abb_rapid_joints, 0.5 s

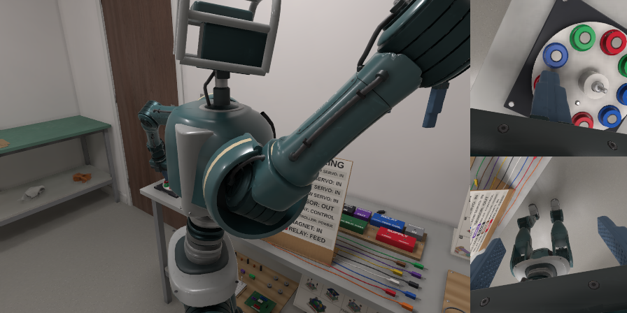R joints 150 28 -118 88 -39 99 -129, 394 -141 556, 0 0 -100, 0 -100 0, 110. L joints 92 133 -146 56 -32 33 -52, -132 740 46, 19 26 -95, 82 -57 1, 0. Torso joints 487. Base. Camera -80 -650 701, 20 91 -37, 98 -21 0
T_ROB_R: MoveAbsJ [150.3,27.8,-117.6,88.3,-39.4,98.8,-128.9], vmax, fine, tool0;
T_ROB_R: g_MoveTo 110.0;
T_ROB_L: MoveAbsJ [91.9,132.9,-146.0,56.4,-32.3,32.9,-52.1], vmax, fine, tool0;
T_ROB_L: g_MoveTo 0.0;
Set_torso [487.4];
Set_base [0.0,0.0,0.0];

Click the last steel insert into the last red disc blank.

T_ROB_R: MoveAbsJ [150.3,27.8,-117.6,88.3,-39.4,98.8,-128.8], vmax, fine, tool0;
T_ROB_L: MoveAbsJ [92.0,133.6,-144.7,56.9,-35.1,33.6,-50.4], vmax, fine, tool0;
